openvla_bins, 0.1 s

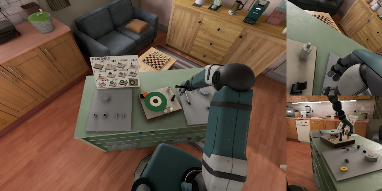R 295 -21 936, -9 65 75, 25 -72 65, 23, tips 15 27 125, 24 65 126, 7 66 125. Base. Head 32 58. Camera 903, 0 -53 -85

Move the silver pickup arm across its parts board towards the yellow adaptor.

132 128 131 124 130 142 50 128 129 128 128 127 127 128 127 128 128 128 128 128 128
